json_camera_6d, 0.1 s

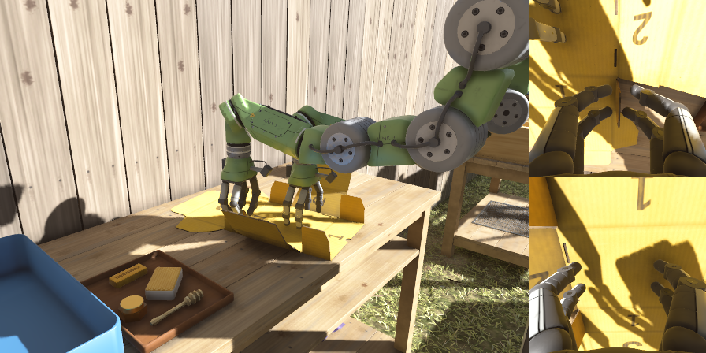R 107 104 1109, 1 95 32, -53 27 -80, 103, tips 18 -60 147, 18 59 147, -18 59 147, -18 -59 147. L -62 90 1029, 1 95 32, -53 27 -80, 24, tips 19 24 145, 18 -16 144, -18 -15 144, -18 15 144. Base. Camera 480, 0 -95 -32
{"right": {"position": [0.107, 0.104, 1.109], "rotation": [0.846, 0.165, -0.508, -0.534, 0.272, -0.801], "gripper": 0.103, "thumb": [0.018, -0.060, 0.147], "index": [0.018, 0.059, 0.147], "middle": [-0.018, 0.059, 0.147], "ring": [-0.018, -0.059, 0.147]}, "left": {"position": [-0.062, 0.090, 1.029], "rotation": [0.846, 0.163, -0.508, -0.533, 0.270, -0.801], "gripper": 0.024, "thumb": [0.019, 0.024, 0.145], "index": [0.018, -0.016, 0.144], "middle": [-0.018, -0.015, 0.144], "ring": [-0.018, 0.015, 0.144]}, "base": [0.000, 0.000, 0.000]}

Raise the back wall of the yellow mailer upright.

{"right": {"position": [0.106, 0.106, 1.109], "rotation": [0.846, 0.168, -0.507, -0.534, 0.270, -0.801], "gripper": 0.103, "thumb": [0.018, -0.060, 0.147], "index": [0.018, 0.060, 0.147], "middle": [-0.018, 0.059, 0.146], "ring": [-0.018, -0.060, 0.147]}, "left": {"position": [-0.062, 0.092, 1.030], "rotation": [0.846, 0.165, -0.507, -0.533, 0.271, -0.801], "gripper": 0.032, "thumb": [0.019, 0.024, 0.146], "index": [0.018, -0.024, 0.146], "middle": [-0.018, -0.024, 0.147], "ring": [-0.018, 0.025, 0.147]}, "base": [0.000, 0.000, 0.000]}
